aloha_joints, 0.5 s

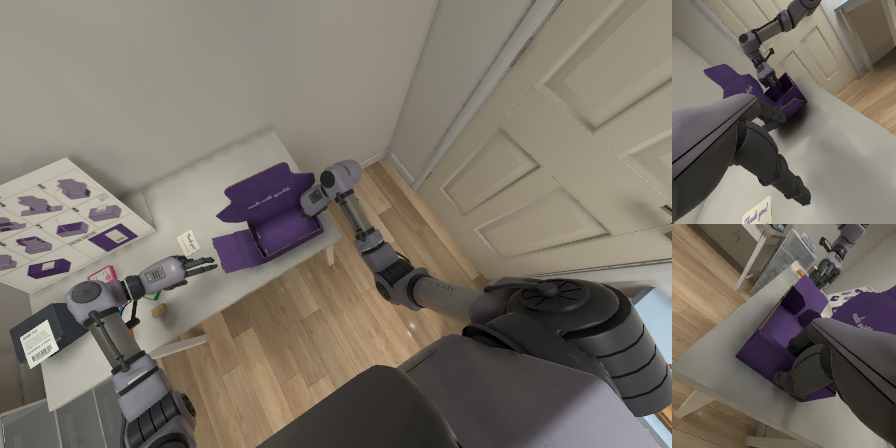R joints 16 -7 92 34 -97 -81, 487 -107 838, 11 7 -99, 2 100 7, 3, tips 15 39 123, 21 57 125, 5 57 125, -12 43 56, -28 40 51. L joints 20 28 80 81 -97 -88, 491 302 874, 10 -29 -95, 2 96 -29, 96, tips 15 12 123, 26 -104 125, 5 -103 126, -11 -40 66, -27 -37 59. Torso joints 578. Base. Camera 205 -27 1583, 27 -16 -95, -52 -86 0
[0.357, 0.483, 1.396, 1.412, -1.691, -1.532, 1.00, 0.015, 0.012, 0.123, 0.026, -0.104, 0.125, 0.005, -0.103, 0.126, -0.011, -0.040, 0.066, -0.027, -0.037, 0.059, 0.272, -0.124, 1.605, 0.599, -1.700, -1.422, 0.03, 0.015, 0.039, 0.123, 0.021, 0.057, 0.125, 0.005, 0.057, 0.125, -0.012, 0.043, 0.056, -0.028, 0.040, 0.051, 0.578, 0.000, 0.000, 0.000]

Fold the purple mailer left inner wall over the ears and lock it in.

[0.339, 0.419, 1.385, 1.391, -1.665, -1.544, 0.87, 0.015, 0.003, 0.124, 0.025, -0.093, 0.125, 0.005, -0.094, 0.125, -0.011, -0.040, 0.067, -0.027, -0.037, 0.059, 0.267, -0.124, 1.600, 0.599, -1.697, -1.423, 0.00, 0.021, 0.068, 0.108, 0.020, 0.039, 0.117, 0.005, 0.045, 0.119, -0.012, 0.043, 0.056, -0.028, 0.040, 0.051, 0.578, 0.000, 0.000, 0.000]
